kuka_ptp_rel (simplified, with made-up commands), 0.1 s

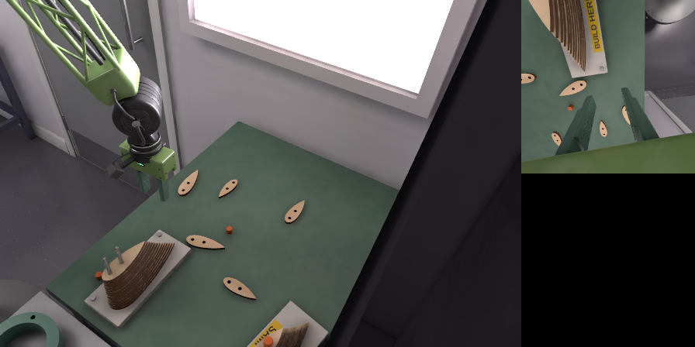R joints -1 28 126 -1 26 125, 671 10 136, 0 -1 -100, -84 55 0, 43. Torso joints 605. Camera 816 -636 827, 11 71 -70, 99 -11 4

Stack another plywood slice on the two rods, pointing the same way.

PTP_REL {A1 -1.77, A2 1.43, A3 -0.58, A4 -0.42, A5 -0.89, A6 1.00}
